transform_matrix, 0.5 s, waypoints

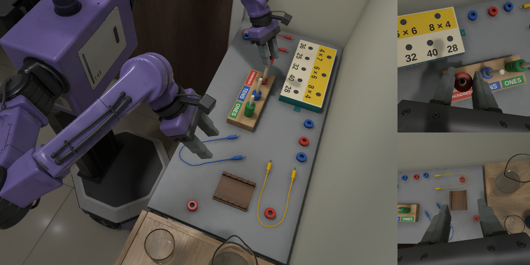R 517 -202 355, 56 7 -83, 12 -99 0, 48. L 557 296 159, 45 -20 -87, -41 -91 0, 32. Camera 629 -547 974, -19 49 -85, 93 38 1
right matrix: 0.822 0.119 0.556 0.517 0.098 -0.993 0.067 -0.202 0.560 0.000 -0.828 0.355; gripper: 0.048
left matrix: 0.795 -0.407 0.449 0.557 -0.354 -0.913 -0.201 0.296 0.492 0.000 -0.870 0.159; gripper: 0.032

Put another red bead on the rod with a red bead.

right matrix: 0.821 0.122 0.558 0.517 0.098 -0.992 0.074 -0.202 0.563 -0.006 -0.826 0.355
left matrix: 0.794 -0.411 0.448 0.557 -0.357 -0.912 -0.203 0.295 0.492 0.001 -0.871 0.088; gripper: 0.000
